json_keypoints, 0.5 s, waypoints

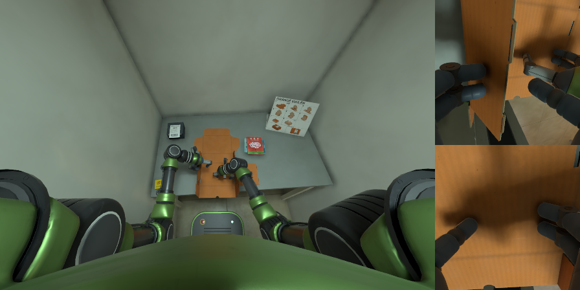R 401 -43 796, 3 0 -100, 0 -100 0, 66, tips 0 -43 142, 12 41 142, -12 41 142. L 423 86 909, 0 -31 -95, 0 -95 31, 42, tips 0 30 129, 12 -29 131, -12 -29 130. Base. Head 0 60. Camera 98 0 1744, 50 0 -87, 0 -100 0
{"right": {"points": [396.7, -42.5, 915.9, 400.6, 0.4, 795.8, 400.9, -86.0, 796.0], "thumb": [0.0, -42.7, 141.8], "index": [11.5, 40.6, 142.5], "middle": [-11.5, 41.0, 142.5]}, "left": {"points": [422.6, 124.0, 1022.7, 422.8, 56.8, 918.5, 422.5, 115.7, 899.0], "thumb": [0.0, 29.8, 129.2], "index": [11.5, -29.4, 130.5], "middle": [-11.5, -29.4, 130.4]}, "base": [0.0, 0.0, 0.000], "head": [-0.001, 1.047]}

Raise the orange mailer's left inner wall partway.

{"right": {"points": [395.6, -50.8, 950.4, 399.6, -8.5, 830.3, 400.0, -93.9, 830.6], "thumb": [0.0, -42.8, 142.2], "index": [11.5, 40.3, 142.6], "middle": [-11.5, 41.0, 143.2]}, "left": {"points": [418.6, 147.8, 1067.6, 422.7, 95.9, 955.2, 423.0, 156.6, 944.1], "thumb": [0.0, 29.9, 129.1], "index": [11.5, -28.7, 130.3], "middle": [-11.5, -28.7, 130.2]}, "base": [0.0, -0.1, -0.001]}
